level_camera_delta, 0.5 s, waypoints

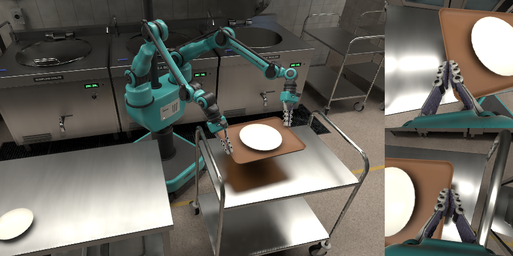R 170 872 969, 41 83 -37, -90 33 -28, 3. L 498 868 1176, -9 77 -63, -90 -33 -28, 3. Camera 1699, 0 61 79, 100 0 0

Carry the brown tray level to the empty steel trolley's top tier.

R558594509500496500497 L553596516499497500498
